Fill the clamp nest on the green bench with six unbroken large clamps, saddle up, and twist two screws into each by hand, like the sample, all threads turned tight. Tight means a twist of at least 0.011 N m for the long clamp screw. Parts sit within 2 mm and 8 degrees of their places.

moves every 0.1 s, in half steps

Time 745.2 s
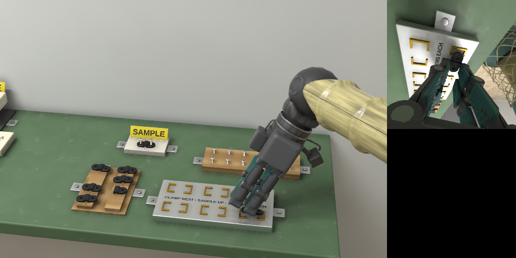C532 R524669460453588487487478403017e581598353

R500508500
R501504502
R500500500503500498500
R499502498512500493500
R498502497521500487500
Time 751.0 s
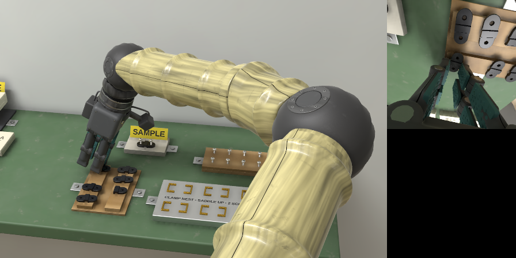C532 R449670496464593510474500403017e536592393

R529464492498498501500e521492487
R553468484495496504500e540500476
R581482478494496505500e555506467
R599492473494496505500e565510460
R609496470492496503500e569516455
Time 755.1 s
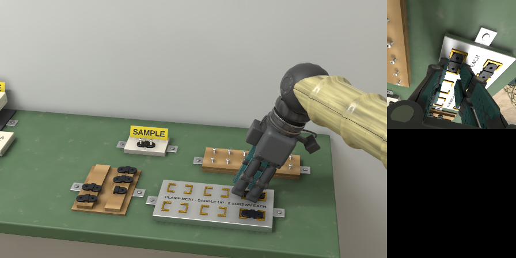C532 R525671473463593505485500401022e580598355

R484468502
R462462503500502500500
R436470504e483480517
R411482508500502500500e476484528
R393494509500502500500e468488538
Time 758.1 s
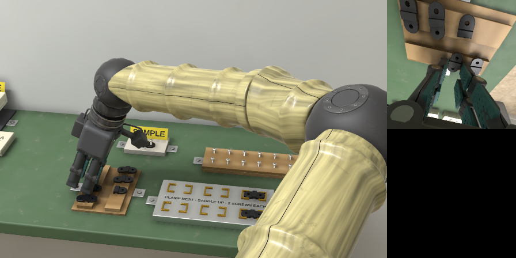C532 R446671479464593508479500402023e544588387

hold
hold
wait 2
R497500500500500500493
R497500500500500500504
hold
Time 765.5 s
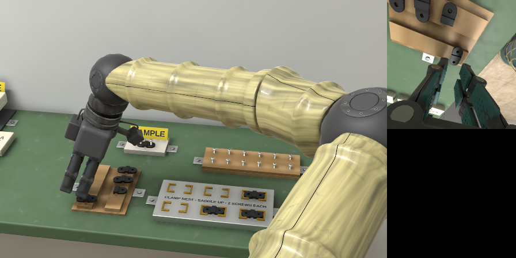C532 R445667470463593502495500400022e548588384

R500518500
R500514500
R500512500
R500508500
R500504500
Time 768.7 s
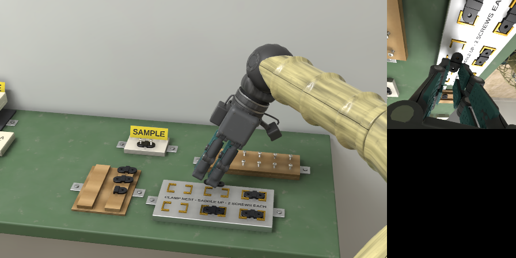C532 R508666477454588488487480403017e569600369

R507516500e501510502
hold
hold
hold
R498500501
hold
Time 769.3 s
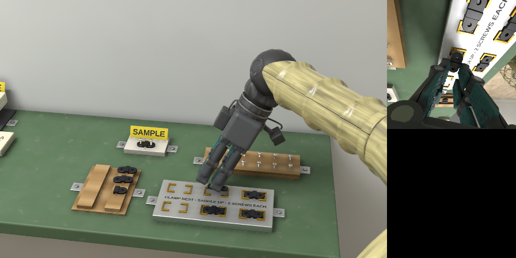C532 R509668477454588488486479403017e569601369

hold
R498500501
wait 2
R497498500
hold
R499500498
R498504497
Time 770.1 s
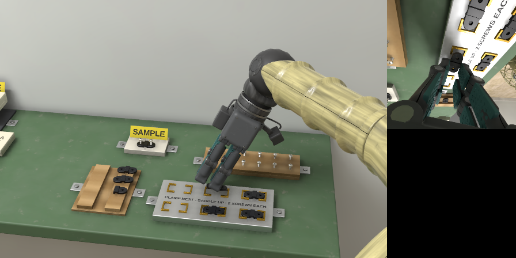C532 R508668477454588488486479403017e569601370

R498508497
R499508498
R500506500
hold
R500502500505500496500
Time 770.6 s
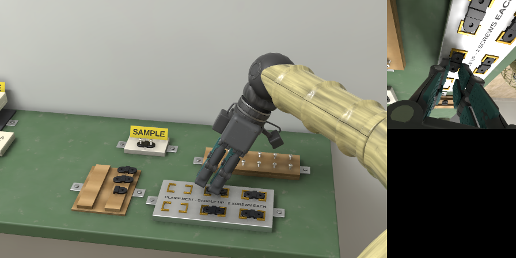C532 R508670477454588488486479403017e569602370

R498502497516500491500
R498504494523500488500
R497506492526500488500
R496506495520500490500
hold
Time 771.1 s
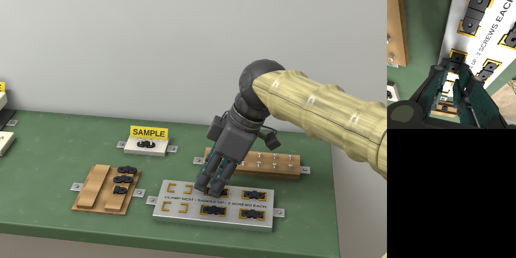C532 R508671476463593505485499401017e574596363

hold
hold
R500500500500500500500
hold
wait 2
R500500500500500500510
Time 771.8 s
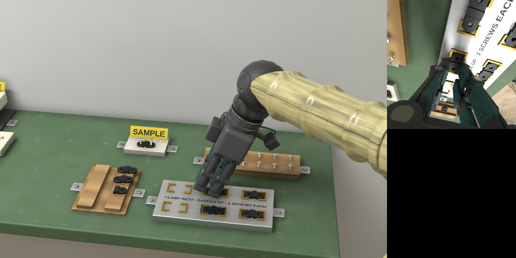C532 R507671476463593505485500401017e574596363

R500500500500500500505
hold
hold
R498496501
R496482501
R485468503500498500500
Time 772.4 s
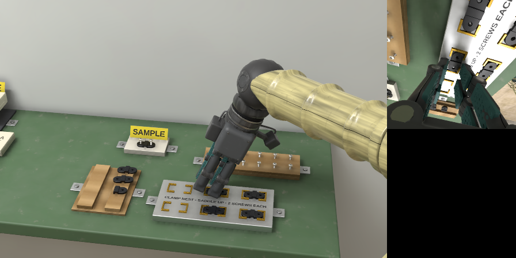C532 R507670476463593505485500401022e574595363

R459462508500494500500
R429468515500492500500e468486534
R399482521500492500500e454492549
R384494525500492500500e442496560
R377498525500490500500e434498563
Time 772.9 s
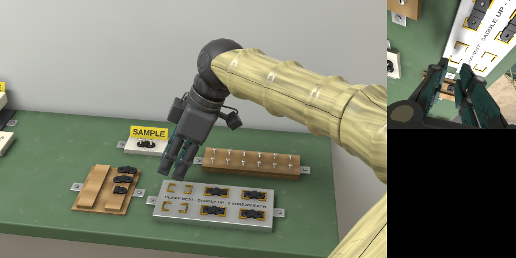C532 R487663480463593503492500400022e563592373

R382500524500490500500e434498558
R394502521500490500500e439504552
R417506516501492502500
R448516511501494502500
R472520506
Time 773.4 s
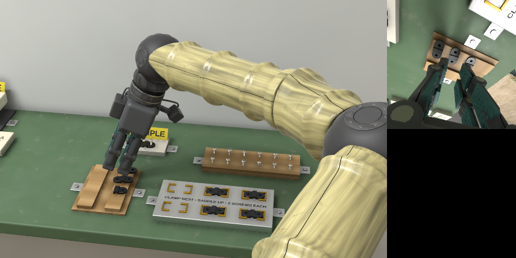C532 R462665485462593500500499400022e549593385

R490514503
R496504501
hold
hold
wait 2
R502498499
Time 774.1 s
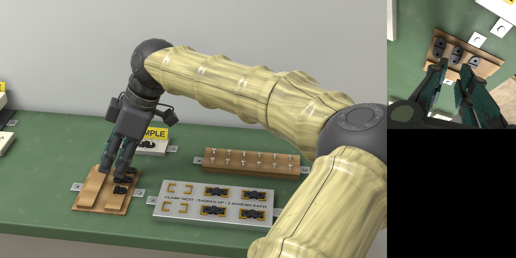C532 R461666485462593500500500400022e548594386

hold
hold
hold
R499508498
R500516497500502500500
R500518497
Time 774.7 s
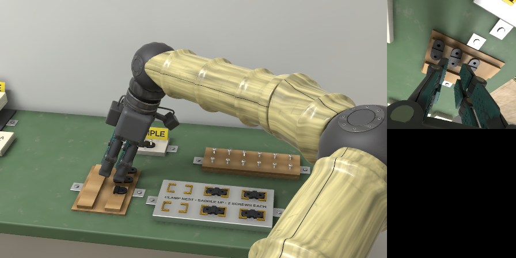C532 R461669485462593500499500400022e548594386

R502516499
R500512500
R500510500
hold
hold
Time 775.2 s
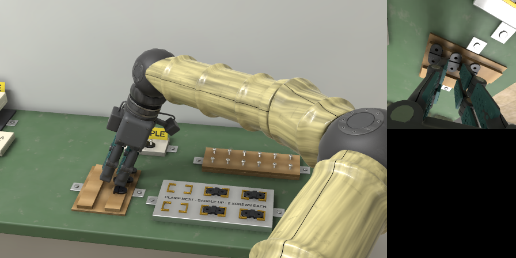C532 R461671484462593500499500400022e549595386

R500500500500500500489
hold
hold
hold
R498500501500500500493
R498500501500500500504
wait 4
R502482496
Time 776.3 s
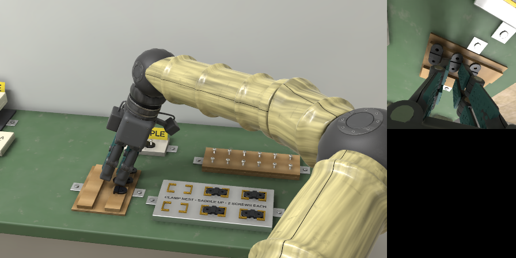C532 R461671485462593500499500400017e548595386

R507466492497502500500
R529462479492506503500e525490480
R553470464488508504500e546498464
R579484445485510506500e564502448
R587494436481510509500e570504439
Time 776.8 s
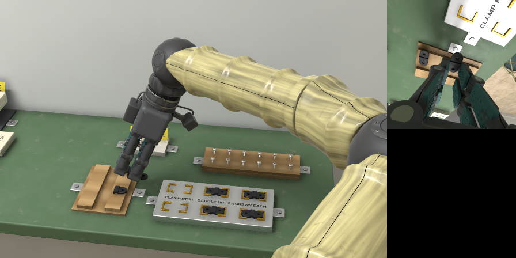C532 R472664477460591496493492401017e557593378

R582502440481510509500e565512443
R572508450483510507500e553514451
R548520465486508505500e535520470
R526524481492504503500e518516484
R510518493496502501500e506510495
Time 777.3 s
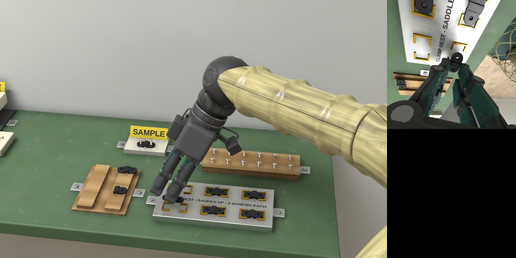C532 R488667466454588488487480403017e570596368

hold
hold
hold
R498502501
R497506500
R499508498
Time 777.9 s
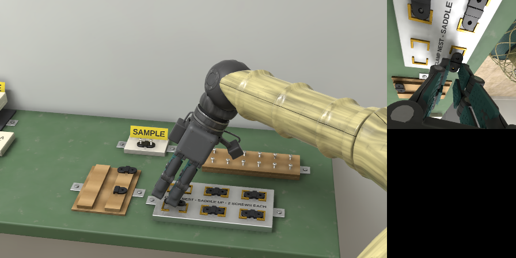C532 R488668466454588488486479403017e570597368

R499510498
R500508500
hold
R501500502502500499500
R500502497511500495500
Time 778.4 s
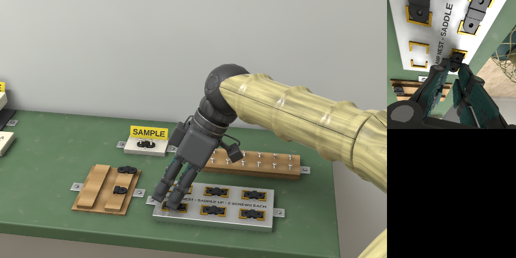C532 R488670466454588488486479403017e570598368

R498504494520500490500
R497504492526500488500
R496506495525500490500
R496504495516500491500
hold
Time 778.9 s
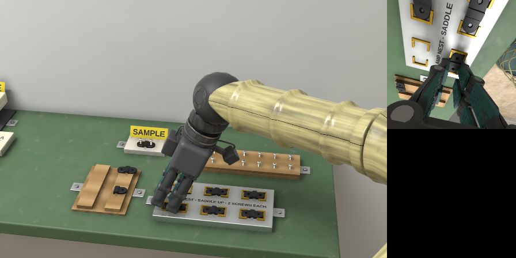C532 R488671464462592505485500401017e573591362

R500502500500500500500
R500502500
R500502500500500500510
R500502500500500500505
R500500500
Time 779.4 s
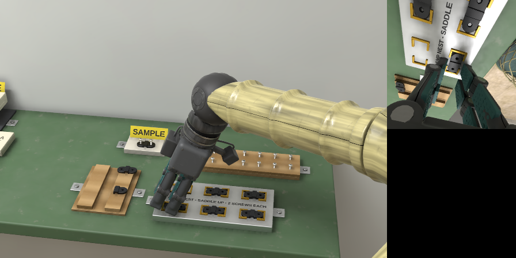C532 R488671464463593506485500401026e573591362

R500490503
R496476505e498496501
R483464517e485492516
R469464535500498500500e469490532
R450474557500496500500e450496554
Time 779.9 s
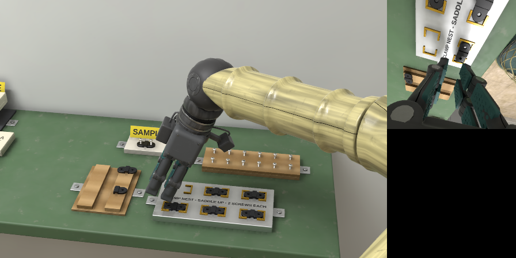C532 R484665468462592505486500401022e570589365

R439488572e435504570
R432496579500496500500e425508574
R430500578e423510571
R436502569502498499500e427512563
R448504558502498499500e441516548
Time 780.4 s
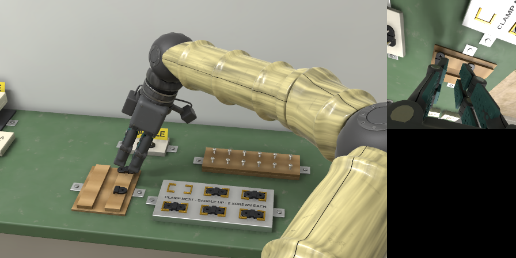C532 R467663487462593503489499401022e551591383

R467514539502498499500
R482522523
R491516509
hold
hold
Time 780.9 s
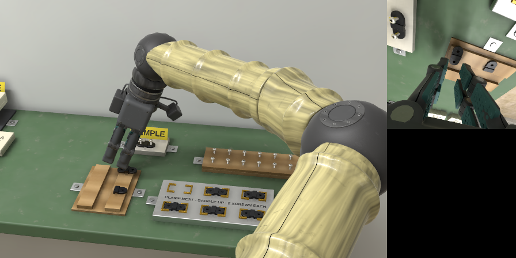C532 R462667493463593503490500400022e544594389

hold
R503508500
R501516502
R500518500
R499516498500498500500
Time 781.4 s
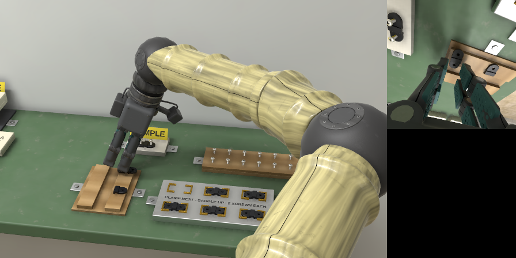C532 R462669493463593504490500401022e544595389

R499512498
R500510500
hold
hold
R500500500500500500489
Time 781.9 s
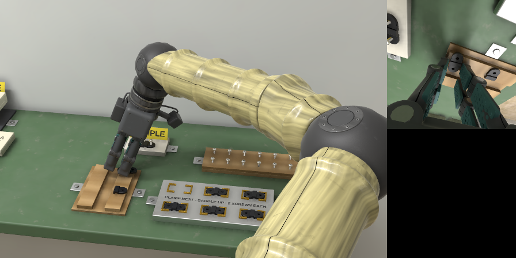C532 R462671493463593503491500400022e544596389

hold
hold
hold
hold
R500500500500500500493
R500500500500500500504
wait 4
R502484499
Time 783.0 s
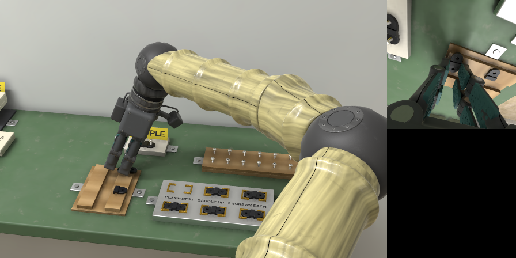C532 R463671493463593503491500400017e544597389

R508468497497502502500
R529462486492502503500e521496485
R556470472489502505500
R579484459486504508500
R592494453483504507500e558510458
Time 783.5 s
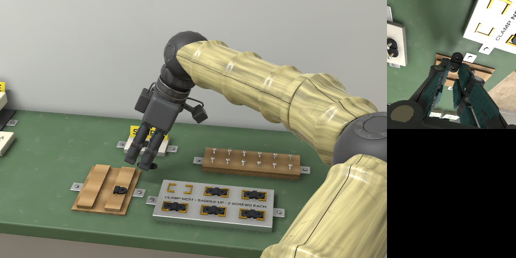C532 R476664487459591497488491401017e552595383

R587502456481504509500e553518461
R573508464483504507500e542520469
R550518476486502505500
R527526486492502503500
R508520494496500501500
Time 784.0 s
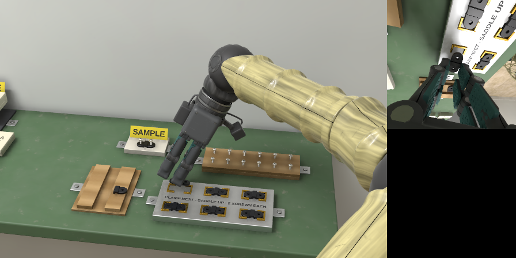C532 R490668480454588488486479403017e562600376

hold
hold
hold
hold
R497504500
R497508500
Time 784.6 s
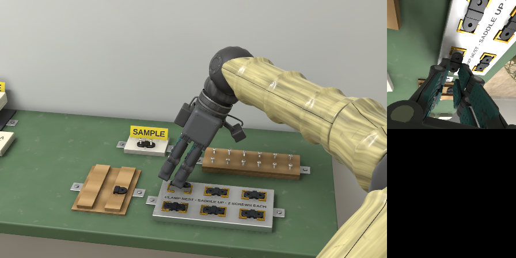C532 R490668480454588487487479403017e562600376

R497510500
R500506500
R501502502
R502500499508500497500
R499502496517500493500
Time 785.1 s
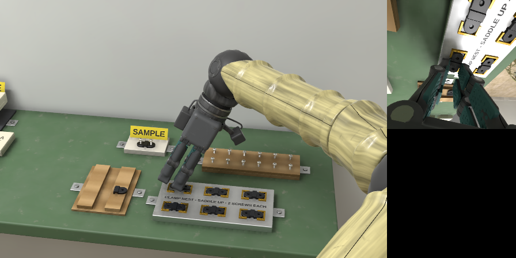C532 R490670479455588489486481403017e562600376

R498504494523500488500
R498506494525500487500
R496506495522500489500e518484477
hold
hold
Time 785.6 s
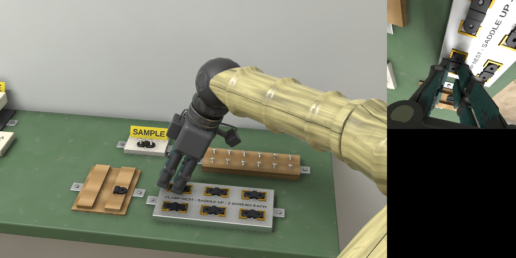C532 R490671478463593506485501401017e567595370

hold
hold
R502502499500500500510
R504502499500500500505
R503488500
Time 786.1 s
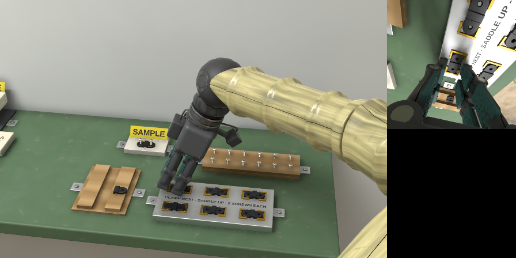C532 R490671478463593506485501401027e567595370

R501472504499496498487
R508462521498488494500
R521466539499480488500
R539480561498474484500e451500545
R549492571500470483500e443510554
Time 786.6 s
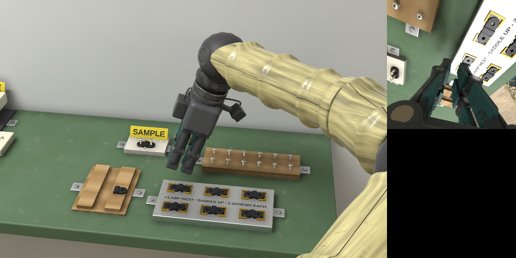C532 R495664486469595500499500400014e560592376

R546500570501470482500e440512554
R541504559501472482500
R528510542502478486500
R516516523503484490500
R507514510
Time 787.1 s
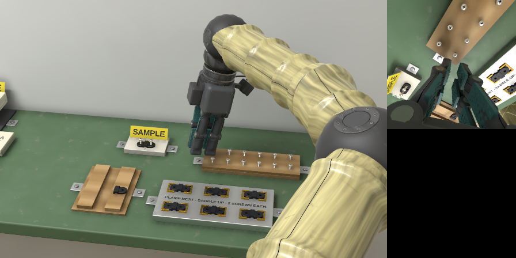C532 R504665499482598496521500402014e548595386

R502506503
hold
hold
R502510499502498499500
R502522499500496500500
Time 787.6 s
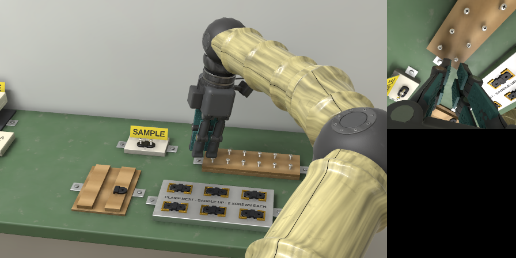C532 R505668500483599496523500403014e547596387

R500524497500496500500
R500520500
hold
R500502500
R500498500500500500492
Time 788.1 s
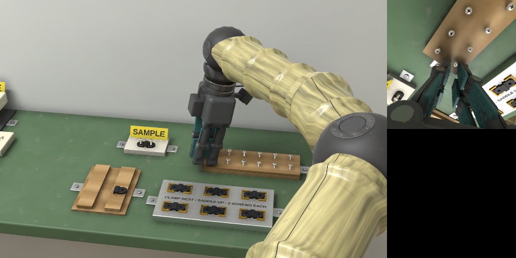C532 R505671499483598496524500403014e548598387

hold
hold
hold
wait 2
R499482498500498500500
R502466493500494500500e505488494
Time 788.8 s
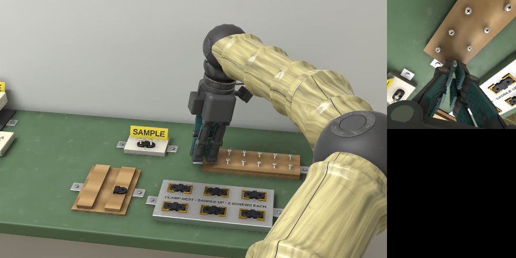C532 R505669499483598496525500403007e547597387

R514458468500480500500e528484474
R528466437500464500500
R545480405500448500500
R555492386498438501500e584486422
R560500375498432501500e588496414
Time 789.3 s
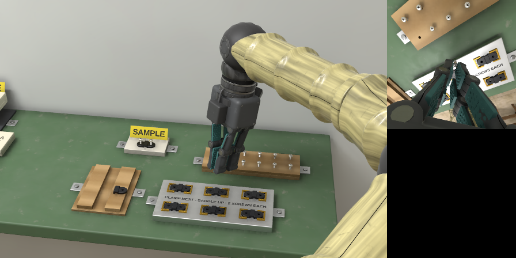C532 R515663478487599490562501422007e562592374

R561500376498430501500e583498410
R554498391497436500500e567500422
R544502411497444500500
R530514439497456500500
R519522464497470500500
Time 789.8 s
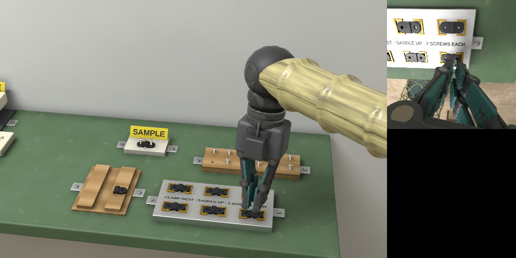C532 R527664455494599485592500461007e579592355

R508520484
R502514496498496501500
hold
hold
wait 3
R498502501
